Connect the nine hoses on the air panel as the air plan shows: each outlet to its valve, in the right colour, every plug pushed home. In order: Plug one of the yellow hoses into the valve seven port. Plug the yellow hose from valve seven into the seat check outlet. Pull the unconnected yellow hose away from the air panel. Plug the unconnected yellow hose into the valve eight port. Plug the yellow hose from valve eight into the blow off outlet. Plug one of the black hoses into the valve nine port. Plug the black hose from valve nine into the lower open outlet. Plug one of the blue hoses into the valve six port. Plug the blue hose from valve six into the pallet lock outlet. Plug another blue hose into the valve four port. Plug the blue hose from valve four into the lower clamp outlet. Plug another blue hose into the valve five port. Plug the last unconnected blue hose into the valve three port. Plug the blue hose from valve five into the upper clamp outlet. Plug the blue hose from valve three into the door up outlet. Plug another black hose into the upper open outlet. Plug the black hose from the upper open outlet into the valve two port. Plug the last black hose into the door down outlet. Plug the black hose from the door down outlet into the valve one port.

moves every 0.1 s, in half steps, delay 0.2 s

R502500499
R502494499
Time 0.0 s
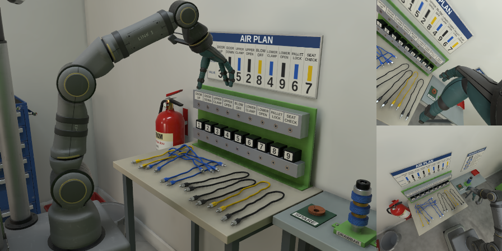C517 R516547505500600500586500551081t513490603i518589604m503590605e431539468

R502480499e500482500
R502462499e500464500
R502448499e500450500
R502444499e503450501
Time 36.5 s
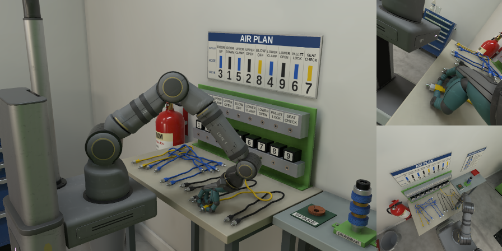C517 R511648507472594481444500583001t515528589i519548591m505537553e488550509

Rt503517490i502483488
Rt503520488i504482487
Rt503523485i505479484
R502496499
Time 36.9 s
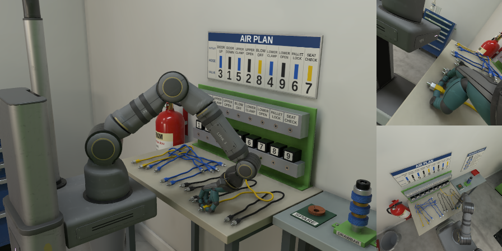C517 R511648507472594481444500583002t516528589i516547591m505538553e488550509

R503490501t503524484i505478483
R500482500t503522486i505479485
R500476500t502519489i504482488m500501499
R500468500t502515492i503485491m500501498
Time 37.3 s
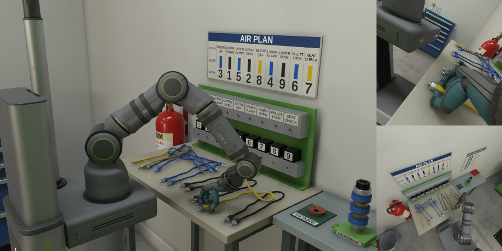C517 R511647507472594481444500583001t516529589i516547591m505538553e487550509

R500460500t501511495i502489494
R501448502m501500500
R503434501i502488493
R508408503
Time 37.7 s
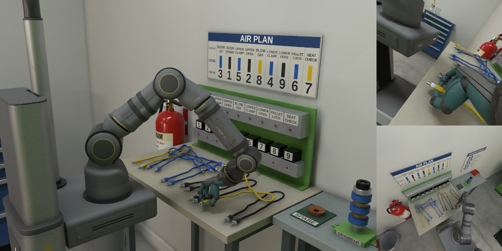C517 R511642507472594481444500583002t516528590i516548592m505539551e485547509

R513388505
R522376510t502514493i503487493m499499501
R533374517t502517491i503485491
R549380523t503519489i504483489
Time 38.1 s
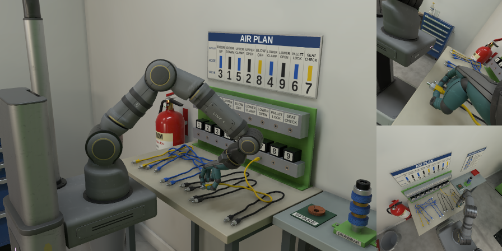C517 R512627508472594481444500583003t515528590i515547591m506538552e478540508

R562390528501502502500t503521487i505481486
R570412532501518502500t503523485i505479484
R570432533501536502500t504524483i506478481
R566454529501558502500
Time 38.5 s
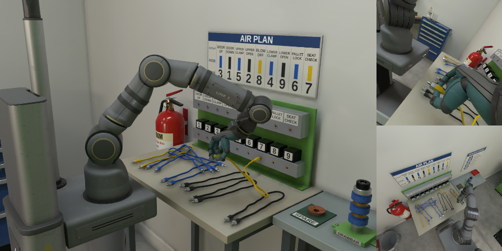C517 R520604511472594481444500583001t516529590i515547592m505537552e476538508

R561468526500572500500t503524483
R555478522500582500500
R552484521501586502500e486488497
R549490519501590502500e477480501
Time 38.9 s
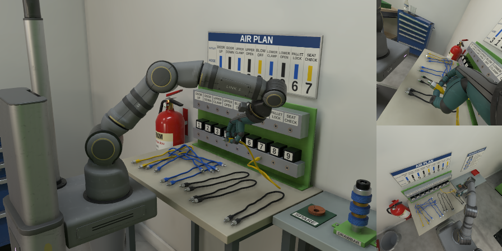C517 R531594517467594490471500596001t516529589i515548591m505537552e481542507

R547494519501590502500e467474505
R545496518500590500500
R543498519500590500500
R543500519502590499500
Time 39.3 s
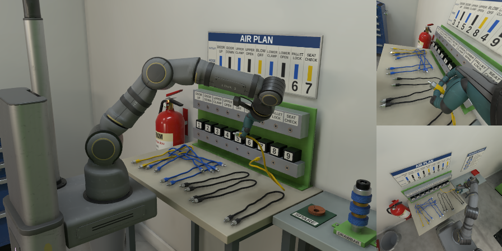C517 R540592521465593508524501597000t516529590i515548592m505537552e477539507

R543502519502590499500
R541504520502590499500
R541504520500590500500
R540506522500590500500
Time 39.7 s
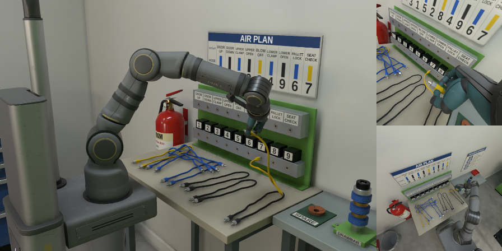C517 R548592525474593526572500570000t516529589i515548592m505537552e468533508

R540508522500590500500
R541510524499590498500
R541510524499590498500
R542510528499588498500
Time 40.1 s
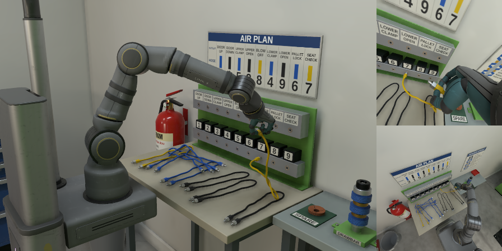C517 R555593530491593537598501521000t516530589i515548592m505537552e460529510

R545512529501588497500
R548512532500588496500e507544621
R549512534498586494500e516566641
R548510536498578494500e522584636
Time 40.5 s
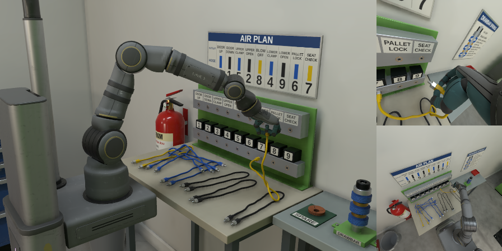C517 R563595534510593537594503467000t516530589i515548592m505537552e458530519

R546510537498568494500
R543514534498546496500
R538516529499524498500
R527512517t503523485i506477481
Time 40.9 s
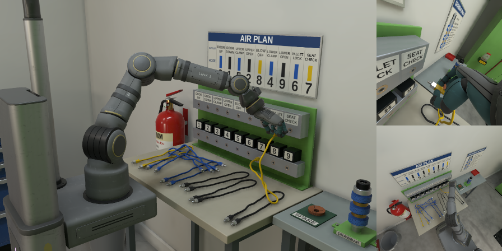C517 R572597540528592527567501426000t516530589i515548592m505537552e462543541

hold
hold
Rt502520487i505480484
Rt501516491i504483488m500501499
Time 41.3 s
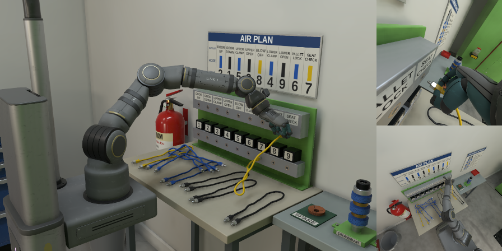C517 R577599544531592523559500419001t516529590i515548592m505537552e467551546

Rt501512494i503486491
Rt501510495i503488492
hold
R501498497
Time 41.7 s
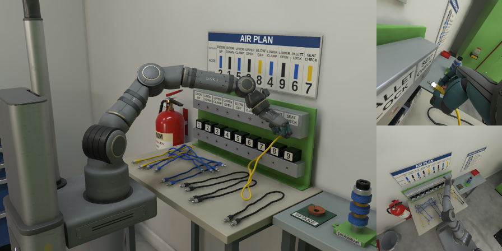C517 R577599544532592523559500419002t516528590i515547592m505538552e467551546

hold
hold
hold
Rt500512494m500499501
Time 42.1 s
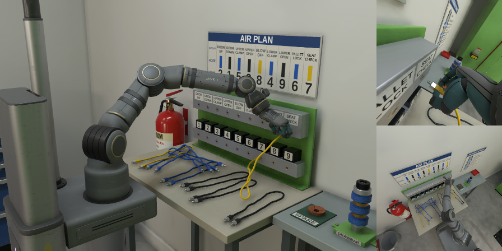C517 R577599544532592523559500419003t516528590i515547591m505538552e467551546

hold
hold
hold
hold
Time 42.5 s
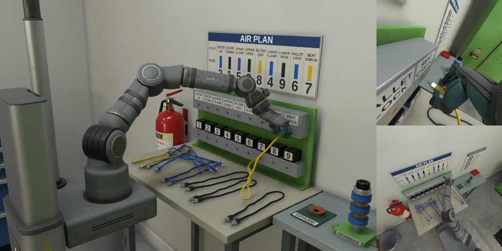C517 R577599544532592523559500419002t516528590i515547591m505538552e467551546

hold
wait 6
R503498503
R507498506
R509496507
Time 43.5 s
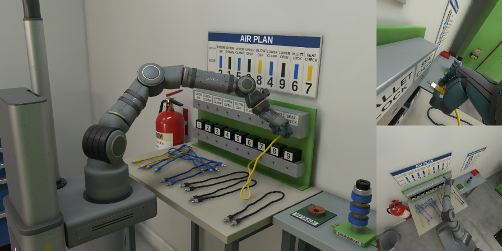C517 R577599544532592523559500419002t516528590i515547591m505537552e467551546

R509496507
R509498507
R509498505
R509498505
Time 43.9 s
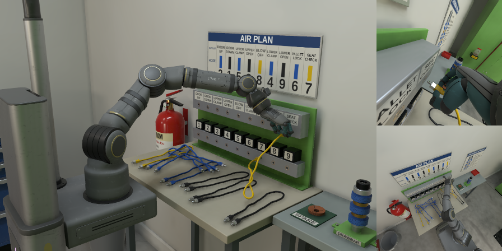C517 R579598545531592523559500419002t516528590i515547591m505537552e468552546

R508498503
R506500504
hold
R503498503501500497500t501515492i503486491
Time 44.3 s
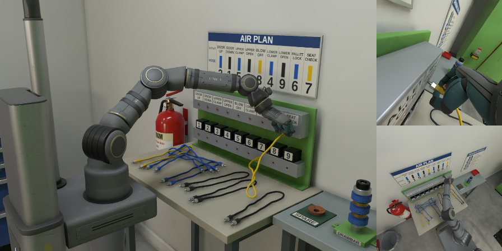C517 R580598546531592523559500419002t515528590i515547591m505537552e470553546

R503494503504500494500t501518490i503484489
R503494503504500494500t502520488i504482487
R503494503504500494500t503522487i504480485
R503494503t504523485i505478483
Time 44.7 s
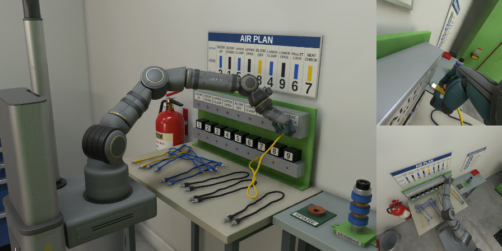C517 R581598546533591524559500419002t514528590i516547591m505537552e470553546

Rt504524483i505478481
Rt505524484
hold
hold
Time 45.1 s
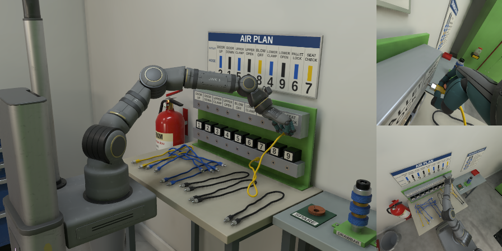C517 R581598546535590526559500419001t513529590i516547591m505537552e469552546

hold
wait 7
R502496504505502491500
R500494506511508485500
R501492508515512479500
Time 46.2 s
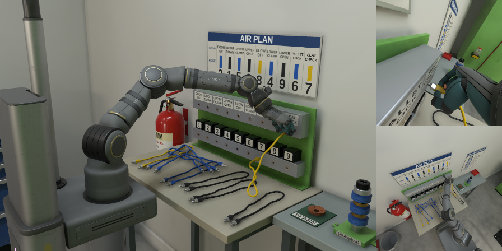C517 R581598546535590526559500419001t513529590i516547591m505537552e469552546

R503492512516516476500
R506492515515518474500
R508494518512516478500
R509494516506510484500
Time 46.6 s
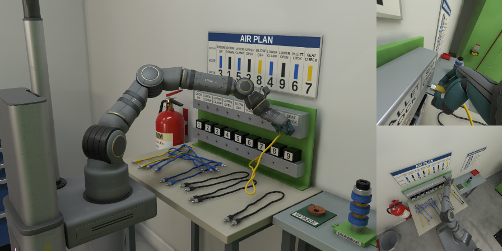C517 R581597546547583529553500415001t512529590i516548592m505537552e466552548

R508494514503504492500
hold
hold
hold
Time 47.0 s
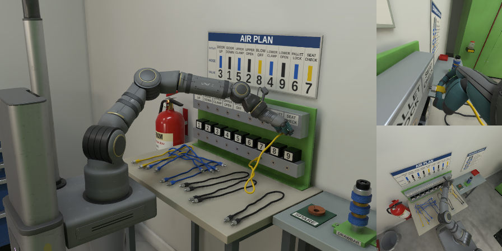C517 R582597547557577529546500411000t510530590i515548592m505537552e464555552

R506492515500504496500t510523483
R507490517501508493500
R509490520503510492500t508523484
R511490521503510492500
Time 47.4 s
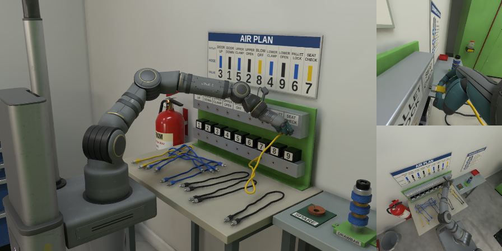C517 R582597547557577529545500411000t510530590i515548592m505537552e464555552

hold
hold
hold
hold
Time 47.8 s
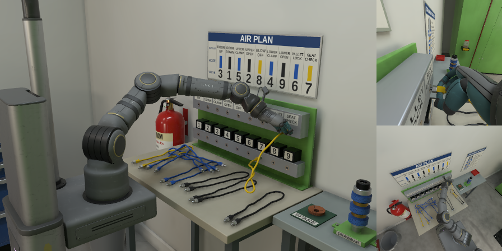C517 R583596548562574526538500407000t508531589i515548592m505538552e464559554

R508492518
R508490518
R508490518499498498500
hold
R508490518501498497500
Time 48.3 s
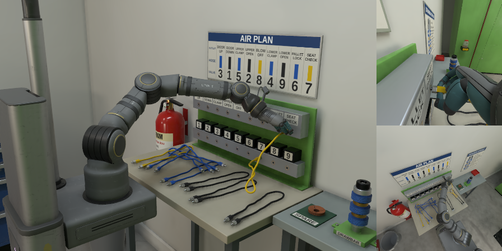C517 R583596548562574525538500407000t507531589i515548592m505538552e464559554

R508490518501498497500
hold
hold
hold
R508490518
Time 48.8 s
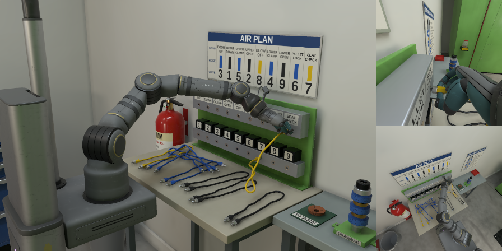C517 R583596548562574525537500407000t507531589i515548592m505538552e464559555

hold
R509490520501498497500
hold
hold
hold
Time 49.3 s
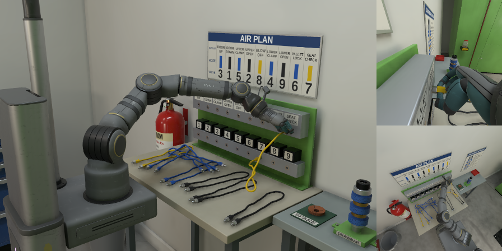C517 R583596548563574525537500407000t507531590i515548592m505538552e464559555

R502494506499500498500t506512493i503486491
R499498498500500500500t500500501i500499500
Rt500499500i500501500
R501500497t500498500i500501500
Rt500498499i500501499
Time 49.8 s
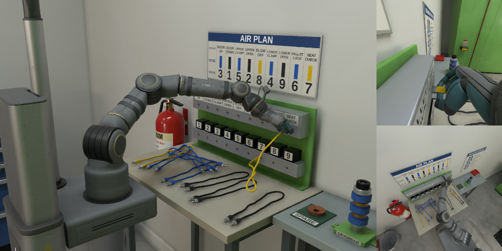C517 R583596548563574525536500407001t507529590i515549593m505538553e464559555

R499500498t500498499i500502499
R496492495t503492500i499508499m500499503
R489482489t505492501i499508499
R479466481t506495501i500505500m500499508
R466454471i500501500
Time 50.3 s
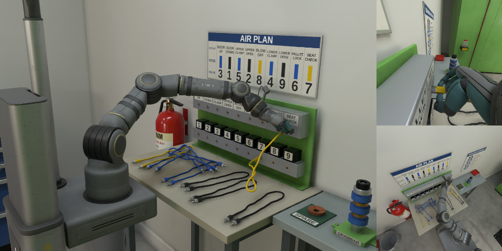C517 R583596548563574525537501407007t507526589i515553592m505537553e464559554

R453450461t503501500m500500505
R439452454
R422460454
R411468459
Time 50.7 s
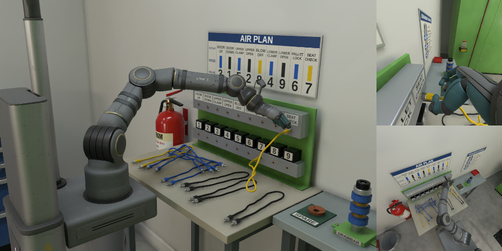C517 R577589544563574525537501407013t513521590i514558592m505536561e458553553

R416478466m500500501
R433484474
R461490484
hold
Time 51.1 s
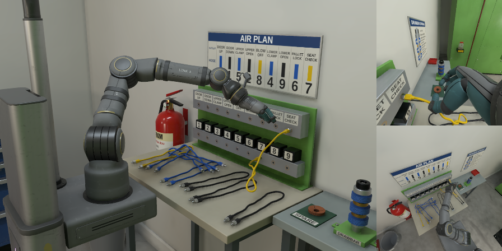C517 R562582536563573525537501407013t514521590i514558592m505536562e443544550

hold
hold
R500500500
hold
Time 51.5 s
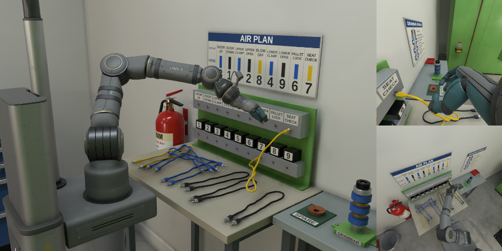C517 R557581534563574525537501407013t514522590i514558592m505536562e438543549

B500504500
R502500499 B500513500
B500527500
B499541500
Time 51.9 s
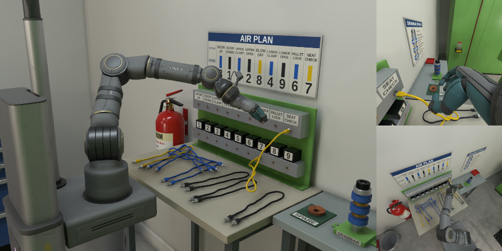C517 R557581535563574525536501407013t514522590i514558592m505536562e438543550

B499552500
B499558499
B500560499
B500558500
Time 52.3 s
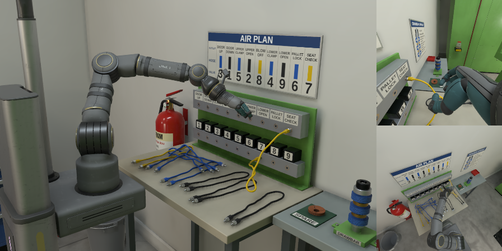C517 R545581549563574525537501407013t514522590i514558592m505536562e428543562

B499553500
B499545499
B499532499
B500518500
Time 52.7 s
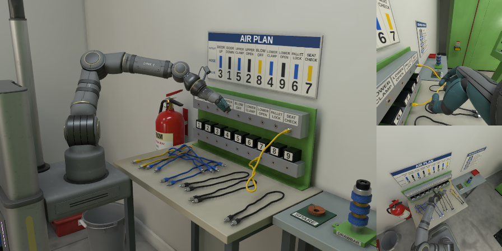C517 R530581569563574525536500407013t514522590i514558592m505536562e413543581

hold
hold
hold
hold
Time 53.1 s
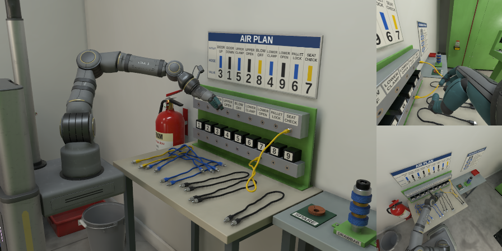C517 R526581573563574525536501407013t514522590i514558592m505536562e408543589

hold
hold
hold
Rt500499501i500501501
Rt501494507i499507508m500501509
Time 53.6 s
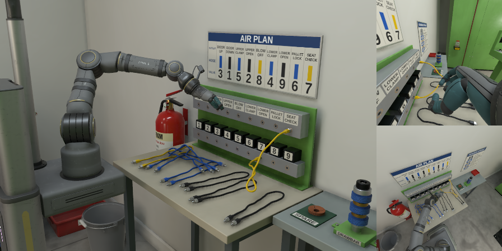C517 R526581573563574525536501407013t514522590i514558592m505536562e408543588

Rt500483513i500519513m499512528
Rt501473512i502525511m498537540
Rt499476506i504520504m499549531
Rt498484499i504510499m500536513
Rt498493498i502504499m500521501
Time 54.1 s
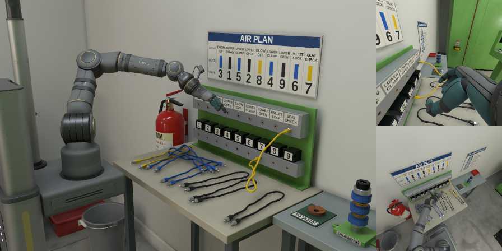C517 R526581573563574525536501407045t514505604i514578605m504548592e408543588

Rt499497499i501504499m500510499
hold
Rm500502500
hold
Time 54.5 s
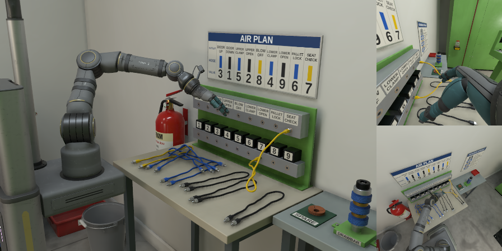C517 R526581573563574525536501407081t513490603i518587605m503587605e408543588

hold
R489498505497488503500t500510501i500495501m500494500
R479500513492474508500t500516501i500489501m500488500
R469508530486456514500t500515501i500488501m500488500
R468518548481444517500t500513500i500492499m500488500
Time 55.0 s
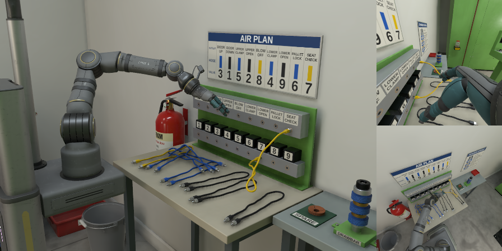C517 R526581574562574525538500407081t513492604i518587605m503588605e407542588

R468528563479438517500t500513500i500492499m500488500
R468532570478436514500t500513500i500490500m500488500
R468538574477436512500t500512500i500488500m500488500
R469540576476436510500t500510500i500488500m500488500
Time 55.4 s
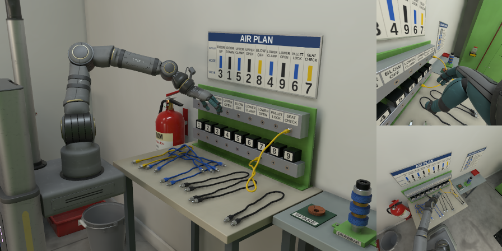C517 R520584582545582534565496424050t513510604i518574605m503572605e403535578

R472542577474438506500t500509500i500488500m500488500
R472542579474438505500t500503500i500494500m500495500
R471544581474438500500t500503500i500494500m500495500
R472546583476440499500t501504499i500496499m500498499
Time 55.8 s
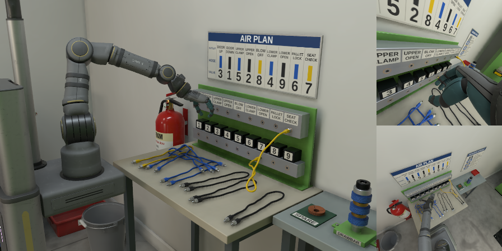C517 R513592595525590535590491456022t513523605i518559606m504557605e404530569

R471550581477440497500t502515495i500489497m500494498
R471552581478440494500t500503499i500497499m500499499
R471554581477440492500t500508497i500494498m500497499
R473558581478442490500t499493502i500504501m500502501
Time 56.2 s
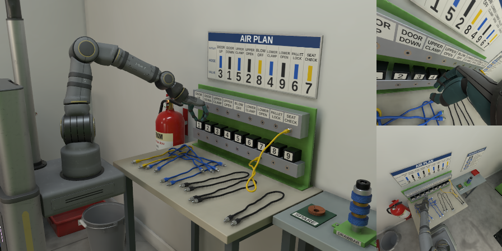C517 R507600610514595526599487495009t513530603i518551604m504552604e409529567

R472562579479442487500
R473566576483444485500i500504502
R475570569486448486500
R477572559488456488500
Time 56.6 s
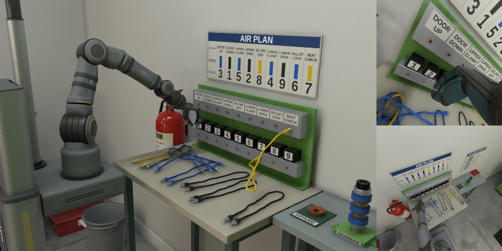C517 R502611625512598517593483534009t513530603i518551604m504552605e416531569

R484568544494472492500
R490560528
R496538512
hold
